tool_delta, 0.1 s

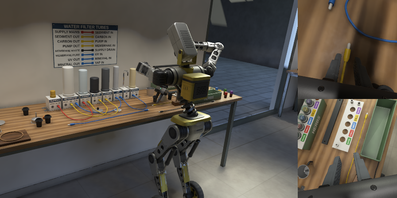R 336 403 2222, 20 87 45, 91 0 -41, 27. L 111 686 2055, -40 87 -30, -60 0 80, 27. Base. Camera 727, 2 31 95, 100 -7 0

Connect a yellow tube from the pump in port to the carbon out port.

R500500500 L500499520500500500500 B500500500
